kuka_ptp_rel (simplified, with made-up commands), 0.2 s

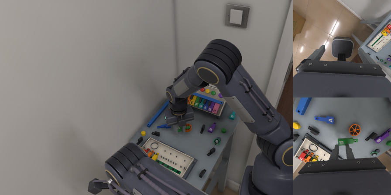R joints -15 38 -60 110 25 39 16, 375 -403 55, 0 0 -100, -94 -35 1, 22. L joints -30 29 3 86 -19 77 38, 444 38 264, 0 0 -100, 0 -100 0, 110. Torso joints 502. Base. Camera 324 285 901, 18 -71 -68, -98 -13 -12

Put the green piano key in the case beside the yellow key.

R: PTP_REL {A1 -5.24, A2 1.29, A3 4.10, A4 0.01, A5 -3.05, A6 -0.62, A7 -2.74}
R: GRIP(12.0)
